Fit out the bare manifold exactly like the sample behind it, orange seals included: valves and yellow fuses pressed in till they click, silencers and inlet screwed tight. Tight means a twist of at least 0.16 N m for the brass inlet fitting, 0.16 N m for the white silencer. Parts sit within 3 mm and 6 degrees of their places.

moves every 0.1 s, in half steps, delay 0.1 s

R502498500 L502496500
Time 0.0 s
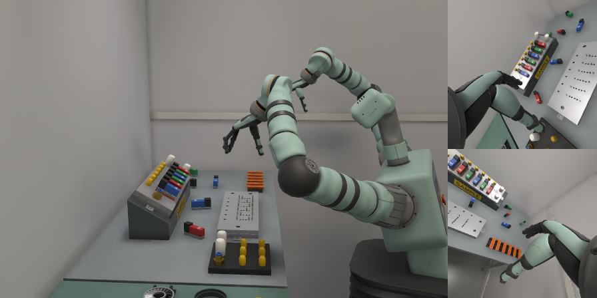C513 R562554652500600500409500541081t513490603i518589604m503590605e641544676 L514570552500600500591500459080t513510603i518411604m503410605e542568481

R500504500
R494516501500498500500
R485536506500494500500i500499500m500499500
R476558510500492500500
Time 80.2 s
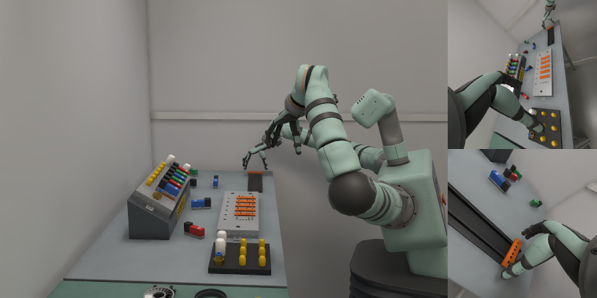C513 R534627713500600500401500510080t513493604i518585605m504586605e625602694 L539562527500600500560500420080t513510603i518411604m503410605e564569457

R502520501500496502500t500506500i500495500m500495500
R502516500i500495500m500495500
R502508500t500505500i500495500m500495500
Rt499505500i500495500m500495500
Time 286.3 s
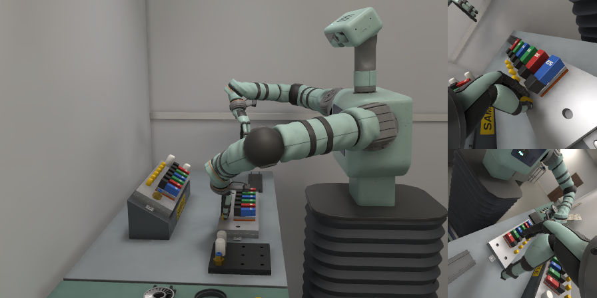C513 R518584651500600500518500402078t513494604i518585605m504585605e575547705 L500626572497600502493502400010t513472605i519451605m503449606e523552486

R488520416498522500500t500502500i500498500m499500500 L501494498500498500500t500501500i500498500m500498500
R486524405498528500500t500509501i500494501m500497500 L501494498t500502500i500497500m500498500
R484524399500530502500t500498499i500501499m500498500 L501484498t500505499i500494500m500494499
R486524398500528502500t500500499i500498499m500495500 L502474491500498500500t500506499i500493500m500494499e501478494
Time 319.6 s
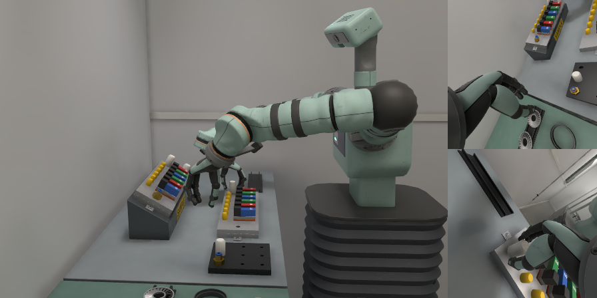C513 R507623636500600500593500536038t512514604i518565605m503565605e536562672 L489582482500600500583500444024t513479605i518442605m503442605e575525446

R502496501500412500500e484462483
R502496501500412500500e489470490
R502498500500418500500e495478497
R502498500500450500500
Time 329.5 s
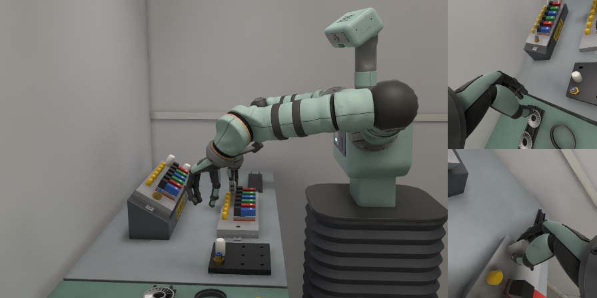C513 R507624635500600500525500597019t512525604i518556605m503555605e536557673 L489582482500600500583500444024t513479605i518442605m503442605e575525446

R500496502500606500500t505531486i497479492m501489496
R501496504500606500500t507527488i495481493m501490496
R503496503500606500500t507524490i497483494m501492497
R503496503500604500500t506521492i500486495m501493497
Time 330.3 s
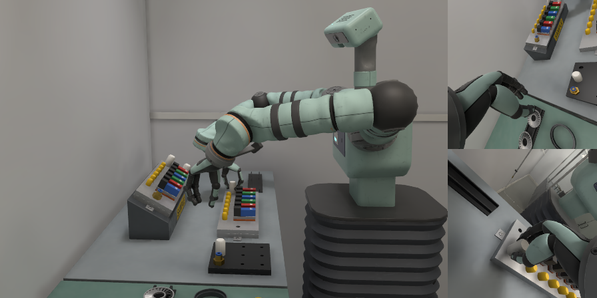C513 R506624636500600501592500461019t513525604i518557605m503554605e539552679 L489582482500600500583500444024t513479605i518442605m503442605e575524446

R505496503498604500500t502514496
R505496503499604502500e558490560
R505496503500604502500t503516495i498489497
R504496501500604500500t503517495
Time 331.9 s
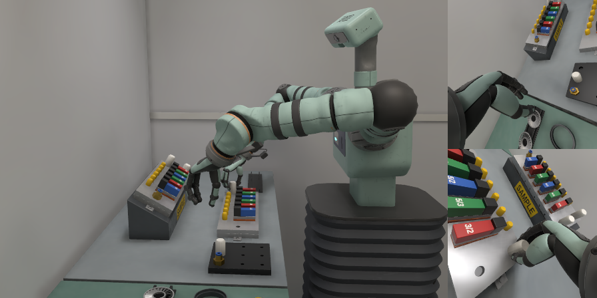C513 R507624636502600500404502471019t512524604i518557605m503555605e564546701 L489582482500600500583500444024t513479605i518442605m503442605e575524446

R500496500500606502500
R500496500503582503500
R500494500504540501500
hold
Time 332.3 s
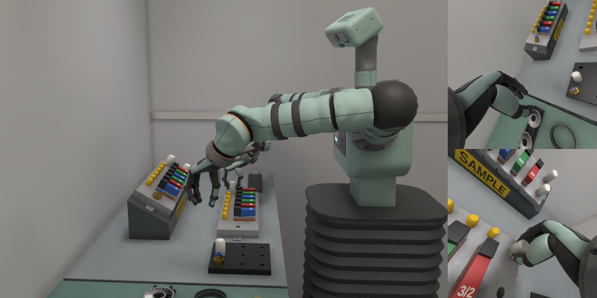C513 R507624636500600499407500536019t511524604i518556605m503554605e556556695 L489582482500600500583500444024t513479605i518442605m503442605e575524446

hold
Rt503512497i500492498m501497499
Rt501504499i500497499m500499500
R502496500t500499500i500501500m500501500
R502498500500492500500t500499500m500501500
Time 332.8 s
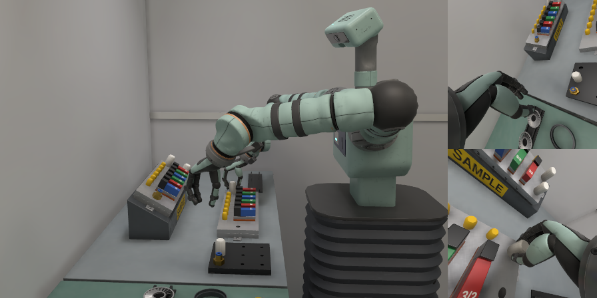C513 R507624636500600500407500538020t511523605i518556605m503555605e554556694 L489582482500600500583500444024t513479605i518442605m503442605e575524446

R502498501500454500500t500499500i500502500m500502500
R503498503500416500500t500498500i500503500m500503500e550466537
R503498503500398500500t500495500i500505500m500505500
R503498503500394500500t501495500i500503500
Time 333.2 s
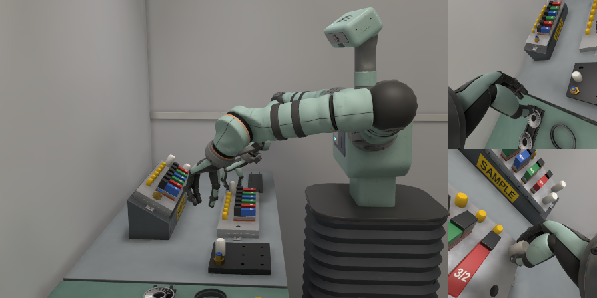C513 R507624635501600500400501506024t511521605i518559605m503557605e560553698 L489582482500600500583500444024t513479605i518442605m503442605e575524446

R503496503498406500500t501497500
R500496502496422499500e492446494
R500496502498428499500
R500496502500438500500
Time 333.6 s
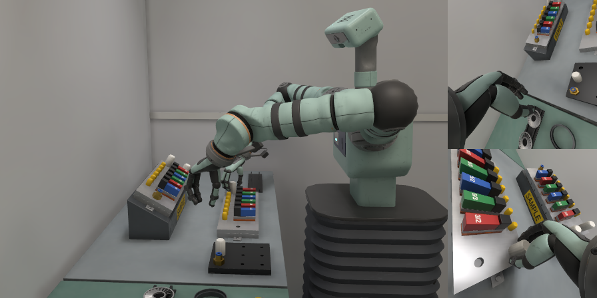C513 R508624636501600500425501434032t512517605i518562605m503561605e562539699 L489582482500600500583500444024t513479605i518442605m503442605e575525446

R497496503500448502500e483486488
R499496502500450500500
R502496501498448500500
R504498501498430500500
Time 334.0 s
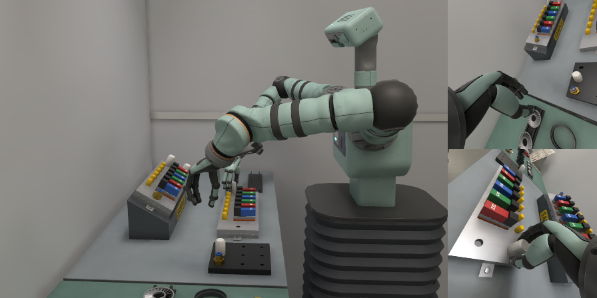C513 R507624636500600501453501412032t512517605i518562605m503561605e560539698 L489582482500600500583500444024t513479605i518442605m503442605e575524446

R502498500500408498500
R500496498498396499500
R500496498498394500500e440530455
R501498498500394500500
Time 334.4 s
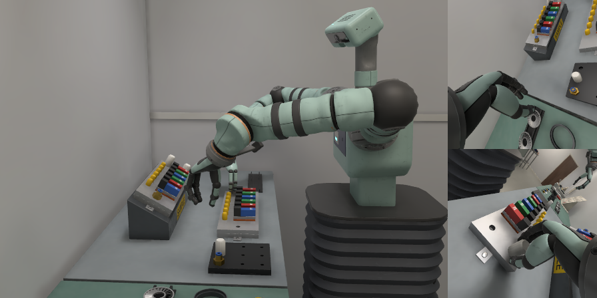C513 R507624636500600500515500401032t512517605i518562605m503561605e555549695 L489582482500600500583500444024t513479605i518442605m503442605e575524446

R502498500502394500500
R502496500502394500500
R502496500502394501500e443500433
R502498501504394501500
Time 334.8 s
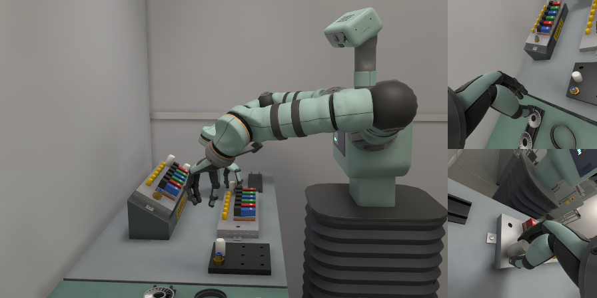C513 R507624636500600498582499442032t512517605i518562605m503561605e543553683 L489582482500600500583500444024t513479605i518442605m503442605e575524446

R500498502504394501500
R500498502502394501500
R500496502502394501500e477492462
R502496501503394503500
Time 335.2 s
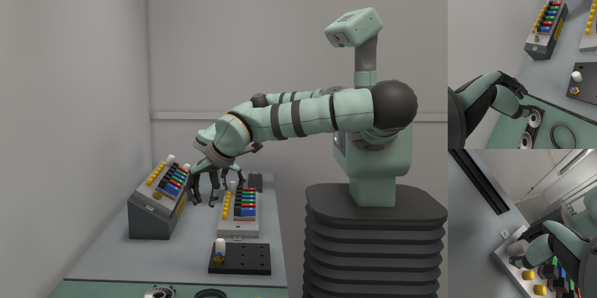C513 R507624635501600498596500529032t512517605i518562605m503561605e534552671 L489582482500600500583500444024t513479605i518442605m503442605e575524446

R502498501503394503500
R502498501502394501500
R502498501502394501500
R502498501500396502500
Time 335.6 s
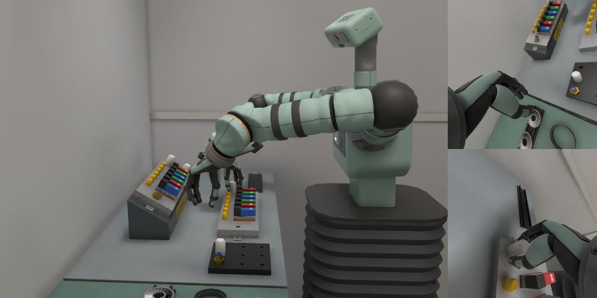C513 R507624635501600500545500589032t512517605i518562605m503561605e534555671 L489582482500600500583500444024t513479605i518442605m503442605e575524446

R503498503500398502500t501503500i500498500m501498500
R503496503500432502500t501506500i500495500m501495500
Rm500495500
R502500501500496500500t500505500i500495500m500495500
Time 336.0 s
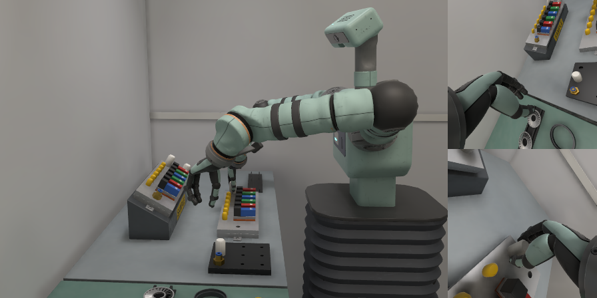C513 R507624636500600500486500599025t513520605i518559605m504558605e539560677 L489582482500600500583500444024t513479605i518442605m503442605e575524446

Rt500504499m500499500
Rt502519494i499488496m500495498
R502498501500504500500t504531486i499480492m500491496
R502498501500538500500t504531486i499479492m500490496
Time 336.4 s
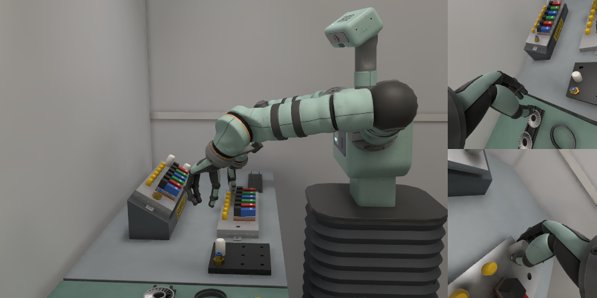C513 R507624635500600500486500599020t513524604i518556605m503555605e539560677 L489582482500600500583500444024t513479605i518442605m503442605e575524446

R502498501500580500500t503530487m501490496
R500496502500600500500t502525490i499482494m501492497
R500496502500604500500
R502496501500606500500t503522492i499485495
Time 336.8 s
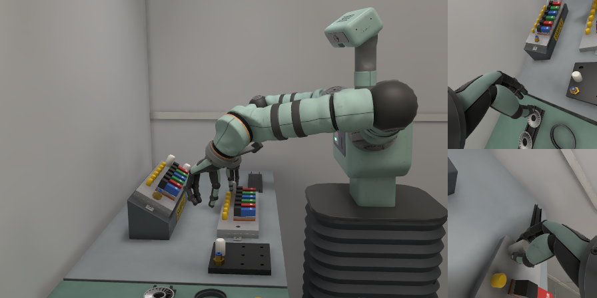C513 R507624635500600500535500594018t513525604i518556605m504555605e534554671 L489582482500600500583500444024t513479605i518442605m503442605e575524446

R502496501500606500500t503519494i498487496m500493498
R502496501500604502500t503517494i498488496m500494498
R502496501500604502500t502515495i498489496
R503498503498604500500t502514496i499490497m500495498
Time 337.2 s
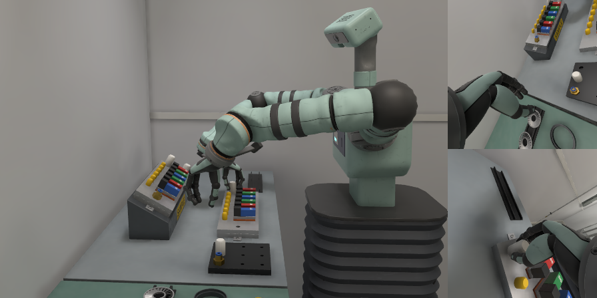C513 R507624636500600501595500530019t513524604i518556605m503555605e534550671 L489582482500600500583500444024t513479605i518442605m503442605e575524446

R502496501498602500500i499489497
R502496501500604500500t502517494i499487496m500494498
R502498501500604500500t502518494
R502496501498604500500t501518494
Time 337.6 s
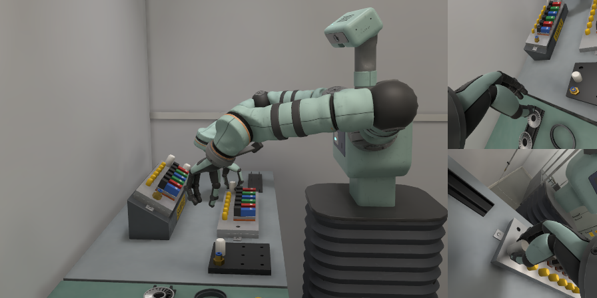C513 R507624636500600501592500461019t513524604i518556605m503555605e539551678 L489582482500600500583500444024t513479605i518442605m503442605e575524446

R502496501499604502500t501519494i499486496
R502496501500604502500e559482556
R502496501498604500500
R502498501499604502500
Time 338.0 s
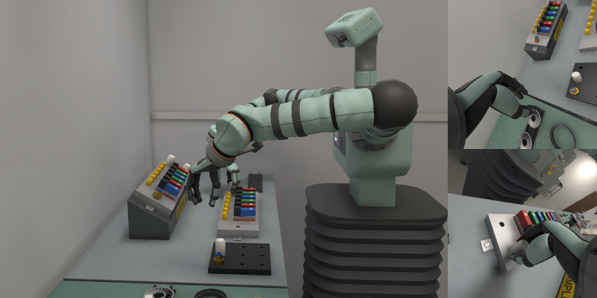C513 R507624636501600501526501403019t513524604i518556605m503555605e554548694 L489582482500600500583500444024t513479605i518442605m503442605e575525446

R502498501500602502500t502517494i499487496m501495498e544456529
R502496500500582502500t501516495i499488496
R502496500499558502500t501515495m501496498
R500498502499544502500
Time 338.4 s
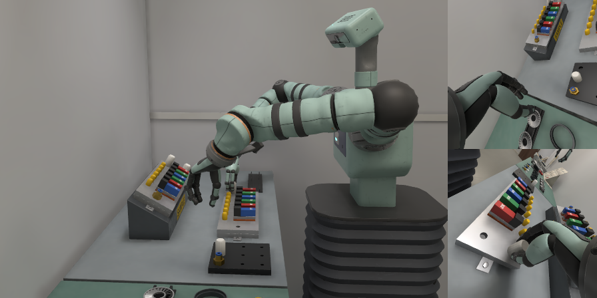C513 R507624636500600501459501409019t513524604i518556605m504555605e560539698 L489582482500600500583500444024t513479605i518442605m503442605e575525446

R502498501500540500500t501516495
R504496499500542498500t501519494i499487496m500495499
R505498497500552498500t501520493i499485495m500494498e526542523 Le498498500
R504498499500566500500t503521493e541576533
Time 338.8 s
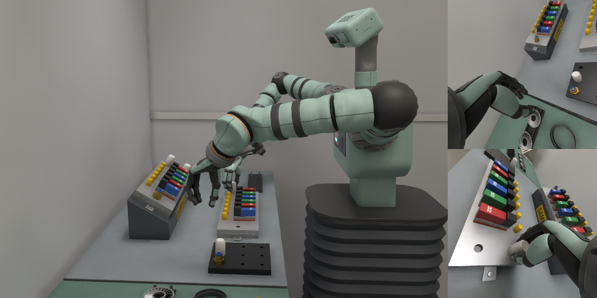C513 R507624636501600500432501427019t511524604i518555605m504555605e561537698 L489582482500600500583500444024t513479605i518442605m503442605e575524446

R501496504502578501500t505521493i500488496
R500496502502590501500t505519494
R500496500500600502500
R500496500500606502500t504518494m500494498
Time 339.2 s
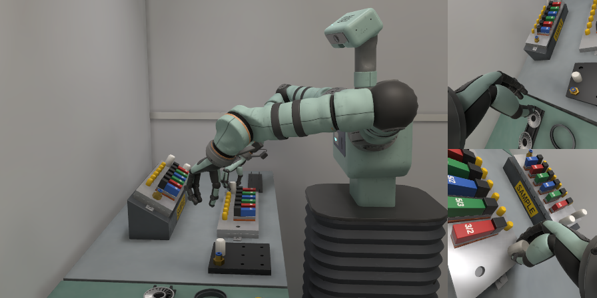C513 R507624636502600500404502471019t512524604i519556605m504555605e563547700 L489582482500600500583500444024t513479605i518442605m503442605e575525446

R502496500502600501500t504517494i498488496m500495498
R502496500503562503500i498489496
Rt503516495
Rt503517495i499489497
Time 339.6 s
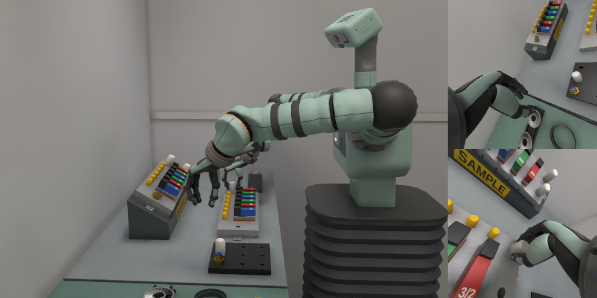C513 R507624636500600499407500536019t512523604i518555605m503555605e555556694 L489582482500600500583500444024t513479605i518442605m503442605e575525446

Rt504520493i499488496
hold
hold
Rt502510497i500493498m500497499
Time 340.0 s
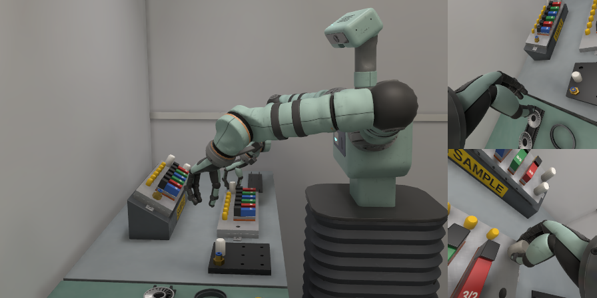C513 R507624636500600500407500537019t513524604i517556605m503555605e554556694 L489582482500600500583500444024t513479605i518442605m503442605e575525446

Rt499500500i501500500m500499500
Rt500499500i500501500m500501500
R502498501500492498500t500499500i500502500m500502500
R502498501500456498500t500498500i500502500m500503500
R502498501500416500500t500498500i500503500m500503500
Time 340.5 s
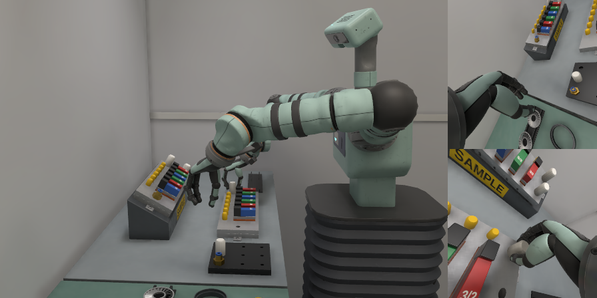C513 R507624635501600500405501531023t512521604i518558605m503556605e557555696 L489582482500600500583500444024t513479605i518442605m503442605e575525446

R503498503500398500500t500495500i500504500m500504500
R503498505498396500500t500496500i500502500e539450524
R503498503498408500500i500501500
R502496500498420500500t500499500m500501500e492448494
